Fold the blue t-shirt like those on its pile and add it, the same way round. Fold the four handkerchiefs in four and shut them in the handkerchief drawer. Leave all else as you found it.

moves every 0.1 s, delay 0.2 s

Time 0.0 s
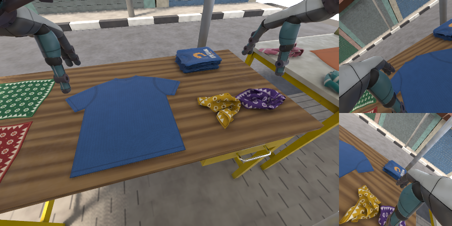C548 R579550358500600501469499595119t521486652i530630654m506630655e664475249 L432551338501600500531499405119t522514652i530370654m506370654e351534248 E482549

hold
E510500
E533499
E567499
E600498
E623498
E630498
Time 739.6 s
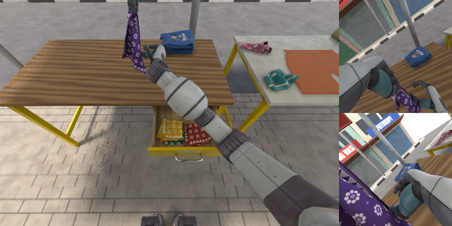C556 R472602429430528566569500573036t521530653i530586655m506586654e569625298 L467551418500600500506500400000t518453654i528437655m506437654e382515316 E500556

hold
hold
hold
hold
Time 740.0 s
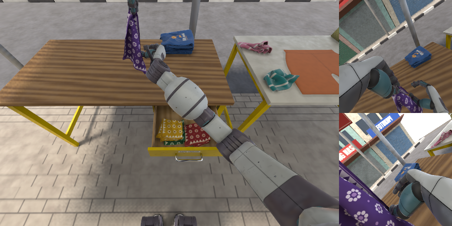C556 R472602429430528566569500573036t521530653i530586655m506586654e569625298 L467551418500600500506500400000t518453654i528437655m506437654e382515316 E500556

hold
hold
hold
hold
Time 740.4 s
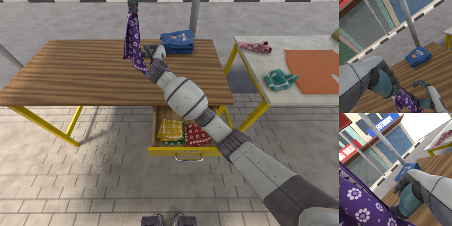C556 R472602429430528566569500573036t521530653i530586655m506586654e569625298 L467551418500600500506500400000t518453654i528437655m506437654e382515316 E500556

hold
hold
hold
hold
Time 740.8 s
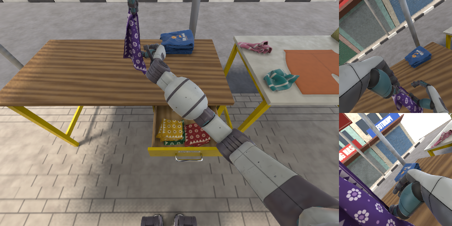C556 R472602429430528566569500573036t521530653i530586655m506586654e569625298 L467551418500600500506500400000t518453654i528437655m506437654e382515316 E500556

hold
hold
hold
hold
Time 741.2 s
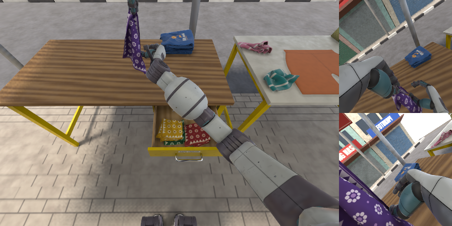C556 R472602429430528566569500573036t521530653i530586655m506586654e569625298 L467551418500600500506500400000t518453654i528437655m506437654e382515316 E500556

hold
hold
hold
hold
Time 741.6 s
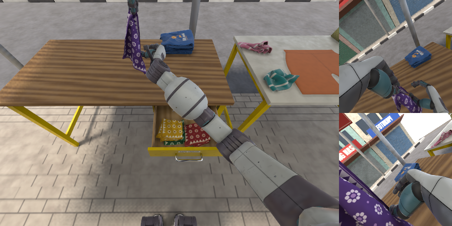C556 R472602429430528566569500573036t521530653i530586655m506586654e569625298 L467551418500600500506500400000t518453654i528437655m506437654e382515316 E500556

hold
hold
hold
hold
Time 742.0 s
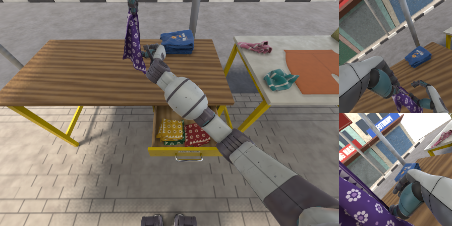C556 R472602429430528566569500573036t521530653i530586655m506586654e569625298 L467551418500600500506500400000t518453654i528437655m506437654e382515316 E500556

hold
hold
hold
hold
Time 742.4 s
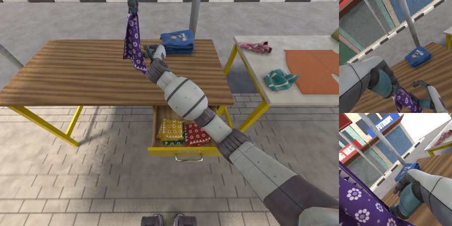C556 R472602429430528566569500573036t521530653i530586655m506586654e569625298 L467551418500600500506500400000t518453654i528437655m506437654e382515316 E500556

hold
hold
hold
hold
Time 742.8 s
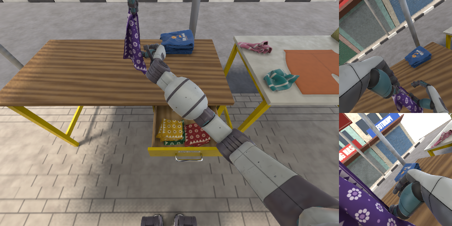C556 R472602429430528566569500573036t521530653i530586655m506586654e569625298 L467551418500600500506500400000t518453654i528437655m506437654e382515316 E500556

hold
hold
hold
hold
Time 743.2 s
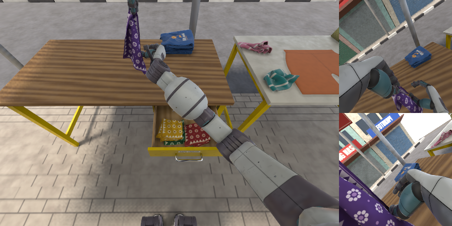C556 R472602429430528566569500573036t521530653i530586655m506586654e569625298 L467551418500600500506500400000t518453654i528437655m506437654e382515316 E500556

hold
hold
hold
hold
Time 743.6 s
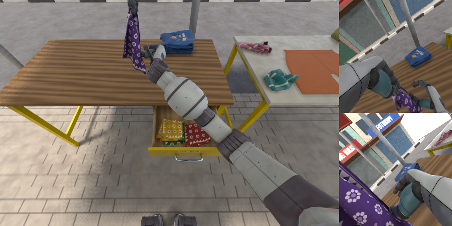C556 R472602429430528566569500573036t521530653i530586655m506586654e569625298 L467551418500600500506500400000t518453654i528437655m506437654e382515316 E500556

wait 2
R499500497
R499499494
R499499492501499500500
R498498493
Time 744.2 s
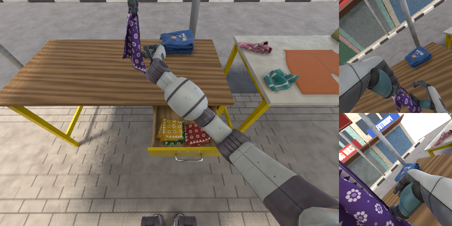C556 R472602428430528566569500573036t521530653i530586655m506586654e569625298 L467551418500600500506500400000t518453654i528437655m506437654e382515316 E500556

R496499493
R494499492
R493501491e498502498
R492500491
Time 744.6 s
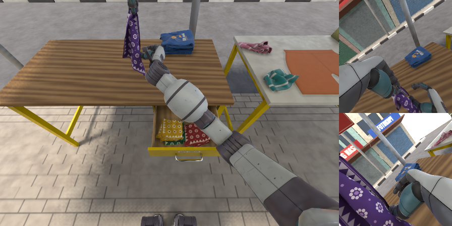C556 R471602425430527566568500573036t521530653i530586655m506586654e569627296 L467551418500600500506500400000t518453654i528437655m506437654e382515316 E500556

R493499492
R493500492
hold
R498500499
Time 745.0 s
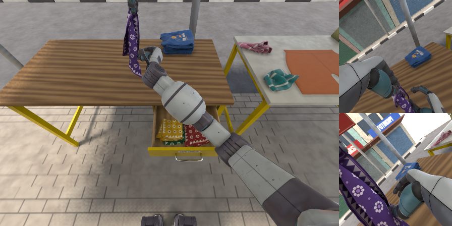C556 R468601422430527566568500573036t521530653i530586655m506586654e568628295 L467551418500600500506500400000t518453654i528437655m506437654e382515316 E500556

hold
R500500500
hold
hold
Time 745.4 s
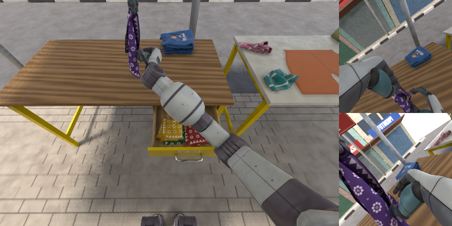C556 R467602421430527566568500573036t521530653i530586655m506586654e567628295 L467551418500600500506500400000t518453654i528437655m506437654e382515316 E500556

hold
hold
hold
hold
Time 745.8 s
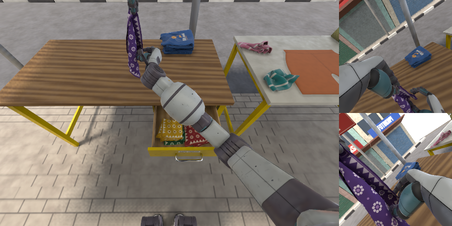C556 R467602421430527566568500573036t521530653i530586655m506586654e567628295 L467551418500600500506500400000t518453654i528437655m506437654e382515316 E500556

hold
hold
hold
hold
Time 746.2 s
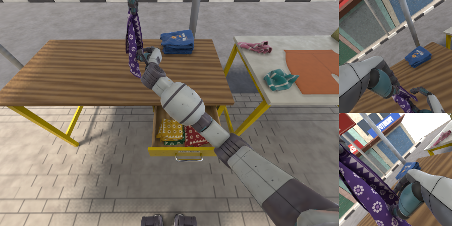C556 R467602421430527566568500573036t521530653i530586655m506586654e567628295 L467551418500600500506500400000t518453654i528437655m506437654e382515316 E500556

hold
hold
hold
hold
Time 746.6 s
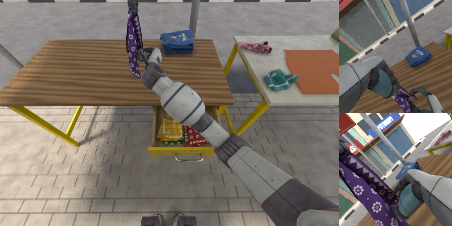C556 R467602421430527566568500573036t521530653i530586655m506586654e567628295 L467551418500600500506500400000t518453654i528437655m506437654e382515316 E500556

hold
hold
hold
hold
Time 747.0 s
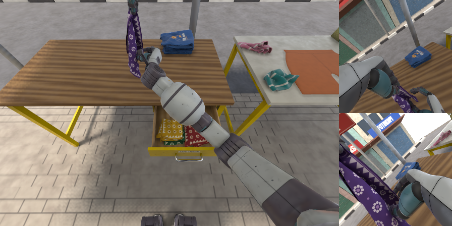C556 R467602421430527566568500573036t521530653i530586655m506586654e567628295 L467551418500600500506500400000t518453654i528437655m506437654e382515316 E500556

hold
hold
hold
hold
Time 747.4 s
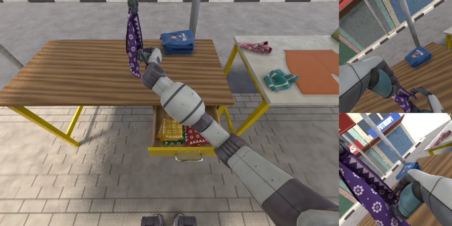C556 R467602421430527566568500573036t521530653i530586655m506586654e567628295 L467551418500600500506500400000t518453654i528437655m506437654e382515316 E500556

hold
hold
hold
hold
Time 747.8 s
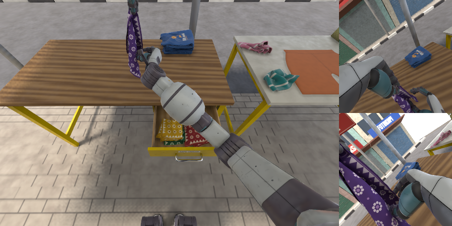C556 R467602421430527566568500573036t521530653i530586655m506586654e567628295 L467551418500600500506500400000t518453654i528437655m506437654e382515316 E500556

hold
hold
hold
hold
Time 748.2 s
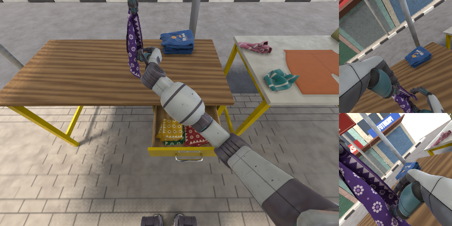C556 R467602421430527566568500573036t521530653i530586655m506586654e567628295 L467551418500600500506500400000t518453654i528437655m506437654e382515316 E500556

hold
hold
hold
hold
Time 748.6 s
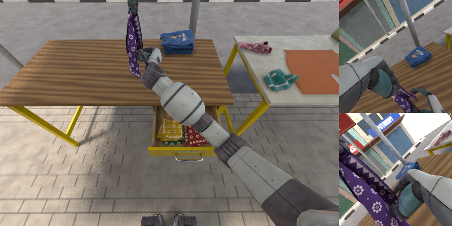C556 R467602421430527566568500573036t521530653i530586655m506586654e567628295 L467551418500600500506500400000t518453654i528437655m506437654e382515316 E500556

hold
hold
Rt501502500i500497500m500498500
Rt501505500i500494500m500495500
hold
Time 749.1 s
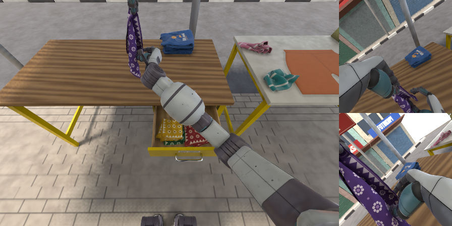C556 R467602421430527566568500573036t521530653i530586655m506586654e567628295 L467551418500600500506500400000t518453654i528437655m506437654e382515316 E500556

Ri500494500m500495500
Rt500503501i500494500m500495500
Ri500494500m500495500
Rt500503500i500494500m500495500
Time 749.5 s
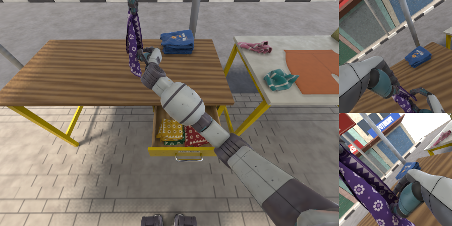C556 R467602421430527566568500573025t522535653i530579655m506580655e567628295 L467551418500600500506500400000t518453654i528437655m506437654e382515316 E500556

Rt500506500i500494500m500495500
Ri500494500m500495500
Rt499505500i500494500m500495500
Rt499505500i500494500m500495500
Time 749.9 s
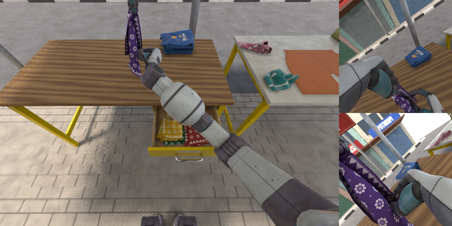C556 R467602421430527566568500573013t522539653i530572655m506574655e567628295 L467551418500600500506500400000t518453654i528437655m506437654e382515316 E500556

Rt500506500i500493500m500495500
Rt500506500i500493499m500495500
Rt500506500m500495500
Rt500507500m500494500
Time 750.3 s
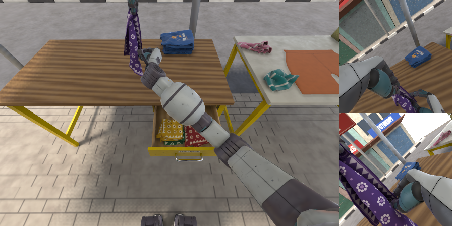C556 R467602421430527566568500573001t521545654i530565655m506568655e567628295 L467551418500600500506500400000t518453654i528437655m506437654e382515316 E500556

Rt500503499m500497500
Rt502515495i499489496m500496498
Rt503525491i499483493m501493496
Rt504532487i499479491m501491495
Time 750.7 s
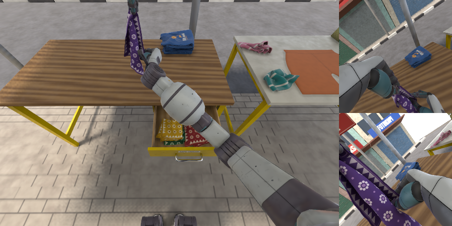C556 R467602421430527566568500573000t521546654i530564655m506563655e567628295 L467551418500600500506500400000t518453654i528437655m506437654e382515316 E500556

hold
R501500500
hold
hold
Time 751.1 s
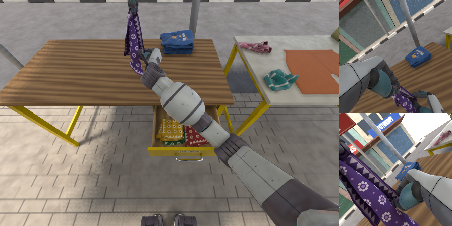C556 R467602421430527566568500573000t520548654i528563655m506561654e567628295 L467551418500600500506500400000t518453654i528437655m506437654e382515316 E500556

hold
R501500500
hold
hold
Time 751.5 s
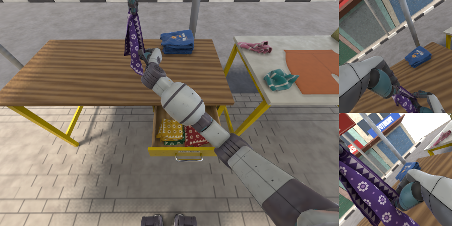C556 R467602421430527566568500573000t520548654i528563655m506561654e567628295 L467551418500600500506500400000t518453654i528437655m506437654e382515316 E500556

hold
R501499500
hold
R501500500499500500500
hold
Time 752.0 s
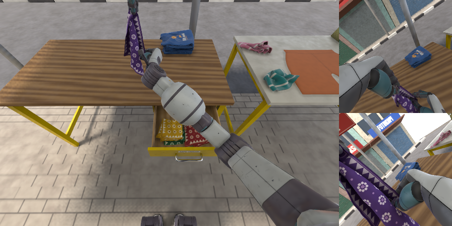C556 R468601421430527566568500573000t520548654i528563655m506561654e567628295 L467551418500600500506500400000t518453654i528437655m506437654e382515316 E500556

hold
hold
hold
hold
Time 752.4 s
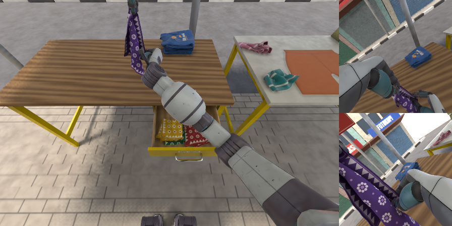C556 R468602421430528565568500573000t520548654i528563655m506561654e568628295 L467551418500600500506500400000t518453654i528437655m506437654e382515316 E500556

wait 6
R505500501499498496500 L497502501500504500500
R511500503498496492500 L495504503500508500500
R515499504497495491500e527484514 L493506503500509500500
R514501504496494491500 L494506503500510500500
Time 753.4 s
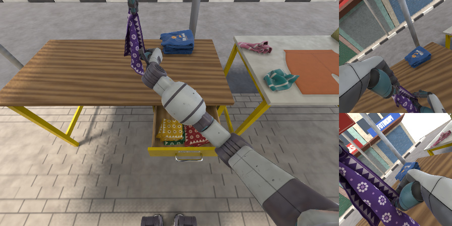C556 R468602421430529565568499574000t520548654i528563655m506561654e569628295 L467551418500600500504500400000t518453654i528437655m506437654e382516316 E500556

R514500505496494490500 L494506503500510500500
R514500504496494490500 L494505503500510500500
R513498504496494490500 L494505503500510500500
R513496504496494490500 L493505503500510500500
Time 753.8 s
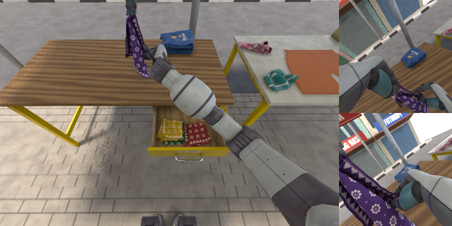C556 R474602422430542558561494579000t520548654i528563655m506561654e579621301 L464553419500600500490500401000t518452654i528437655m506437654e379519314 E500556

R513496504496494490500 L493505503500510499500
R512496504496494491500e520478513 L493506503500510499500e495504496
R511496504496494491500e518477513 L494506503500510500500
R512495504497495490500e517477512 L494504503500510500500
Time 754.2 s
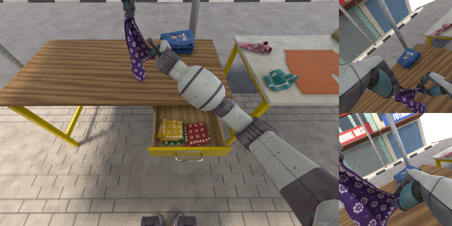C556 R480602424433554550554490584000t520548654i528563655m506561654e587613306 L462555421500600500475500403000t518452654i528437655m506437654e377522313 E500556

R512495503497495490500 L494505503500509500500
R511494504496494490500 L494505503500509500500
R509492504496494491500 L494505503500510500500
R509492504496494491500 L493506503500510500500
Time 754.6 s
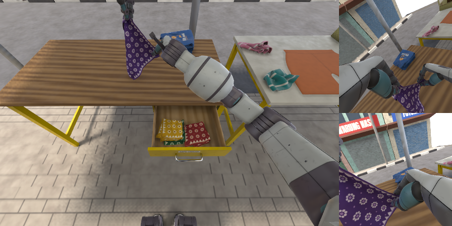C556 R485600425437565543546487588000t520548654i528563655m506561653e594604311 L459558422500600500462500408000t518452654i528437655m506437654e375523312 E500556

R510493503496494490500 L493506503500510500500
R510491504496494490500 L493504503500510499500
R508490503496495490500 L494504503500510499500
R507490503496495490500 L494506503500510500500
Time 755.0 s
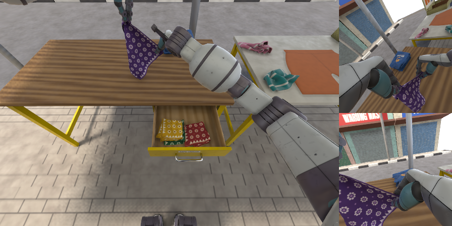C556 R489598426444575534537486592000t520548654i528563655m506561653e598595315 L457560423499600500449500414000t518452654i528437655m506436654e375526312 E500556

R506490503496494490500 L493505503500510500500
R506489504497494491500e503476511 L493505503500509500500
R506488503497494491500 L493505503500509500500
R507489503496495490500 L494505503500510501500
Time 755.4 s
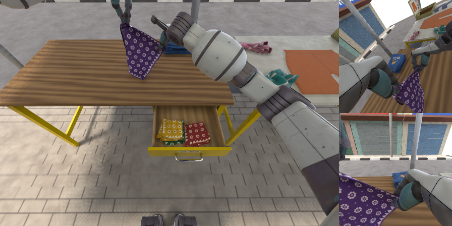C556 R492594427453584526527486595000t520548654i528563655m506561653e599587320 L454562424500600500437500423000t518452654i528437655m506436654e375530312 E500556

R505488503496495490500 L494504503499510501500
R503487503496495490500 L493505503499510500500
R503487504496494490500 L492506503500510500500
R502486504497494490500 L492506503500510500500
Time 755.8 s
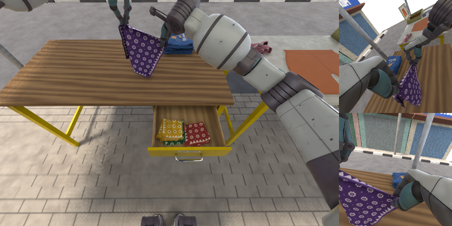C556 R495589428463591519518488598000t520548654i528563655m506561653e598577325 L452565426500600500426500432000t518452653i528437655m506436654e376532314 E500556

R502486503497495491500 L493504503500509500500e505500504
R502486502496495491500 L493505503500509501500
R501486503496494490500 L493505503500510501500
R499486503497494490500 L492505503500510501500
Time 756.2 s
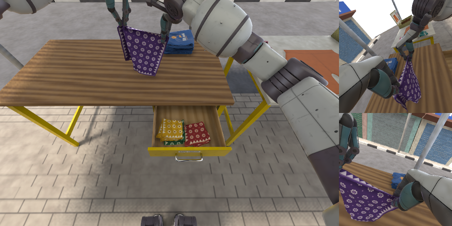C556 R496584429475596512509490599000t519548654i528563655m506561653e595569329 L449567427501600500417501444000t518452653i528437655m506436655e378534315 E500556

R498485503497495490500 L491506504500509500500
R499484503497495490500 L492506504500509500500
R499484503496495490500e487475509 L492505503499510501500
R499486503497495491500 L492504503499509501500
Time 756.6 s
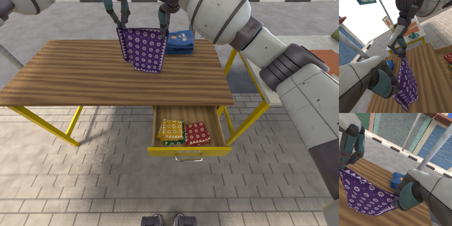C556 R496578430488599505500495600000t519548654i528563655m506561653e590560333 L447569428501600501410501456000t517452653i528437655m506435655e381536317 E500556

R501491502498497494500 L494503502500505501500
L496501501500502501500
R502500500 L497500500
hold
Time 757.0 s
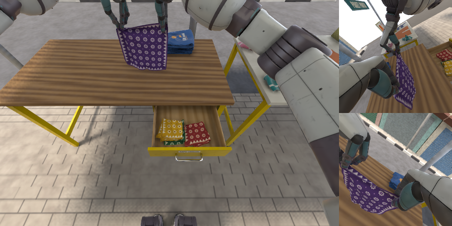C556 R496572430499600501493499600000t520549654i528563655m506561653e585551336 L445571429501600500405501467000t517452653i528437655m506434655e385537320 E500556

hold
hold
hold
hold
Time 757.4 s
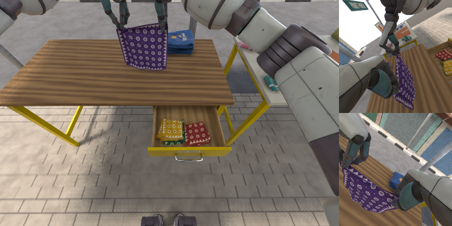C556 R496572430500600500493500600000t520549654i528563655m506561653e585551336 L445571429501600500405501468000t517452653i528437655m506434655e385537320 E500556

hold
hold
hold
hold
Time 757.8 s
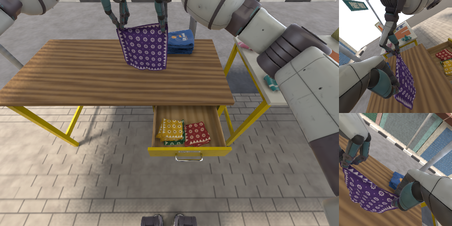C556 R496572430500600500493500600000t520549654i528563655m506561653e585551336 L445571429501600500405501468000t517452653i528437655m506434655e385536320 E500556

hold
hold
hold
hold
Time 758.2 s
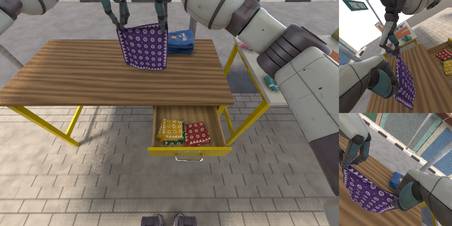C556 R496572430500600500493500600000t520549654i528563655m506561653e585551336 L445571429501600500405501468000t517452653i528437655m506434655e386536320 E500556

hold
R501501510501499500500 L497502508500498501500
R501502519502498500500 L496503516500497501500
R501503523502498500500 L497505520501496502500
R501504523502498500500 L497505521501496502500
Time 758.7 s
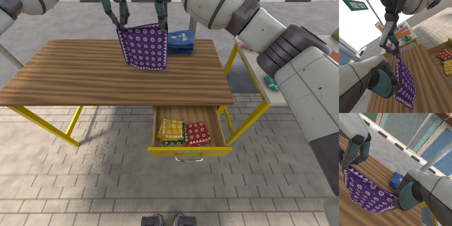C556 R495572432500600501492499600000t519549654i528563655m506561653e584551336 L445571430501600500405501468000t517452653i528437655m506434655e386536321 E500556

R500503523502498500500 L497504520501496502500e517493510
R500502522502498501500 L497503519501497501500
R500504521503499501500 L497504518502497501500
R500508520504500500500 L497508517
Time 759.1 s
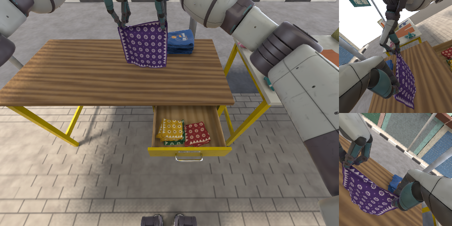C556 R495574441500600502489498599000t519549654i528563655m506561653e579550337 L444573438500600501407500464000t517452653i528437655m506434655e394535325 E500556

R500509520504500500500 L497509518502498501500
R500509520504500500500 L497509518502497501500
R500509520504500500500 L497509517502497502500
R500509517504500500500e493501501 L497508515502498502500
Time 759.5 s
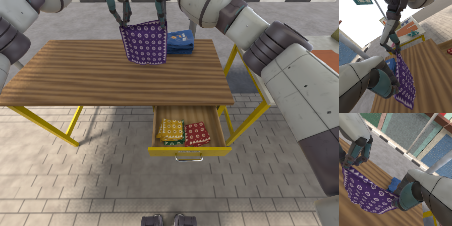C556 R494576449500600506488494599000t519549654i528563655m506561653e574550338 L444575446500600503408501461000t517452653i528437655m506434655e402535329 E500556

R501509508504500501500e503504499 L498509506502500501500
R501511499505501501500 L499511497502501501500
R502511494505501500500 L498511492502502501500
R501512492504500500500 L498510491502503501500
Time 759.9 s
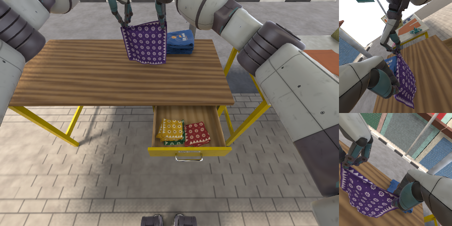C556 R494579456499599510488490599000t519549654i528563655m506561653e571551338 L444579451499600505408501460000t517452653i528437655m506434655e408536332 E500556

R502512492503500501500 L498511491502503501500
R502513492503500501500 L499512491501503501500
R502515489503500500500 L499514488501504501500e483507492
R502517485502500500500 L499517485501505501500
